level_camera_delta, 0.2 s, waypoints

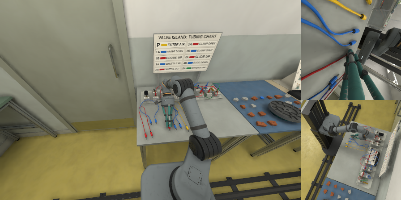R 133 614 383, 4 58 -82, 88 -41 -24, 14. Base. Head -5 44. Camera 635, 0 69 72, 100 0 0

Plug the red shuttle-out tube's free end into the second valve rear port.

R500466500504500500486 B500500500
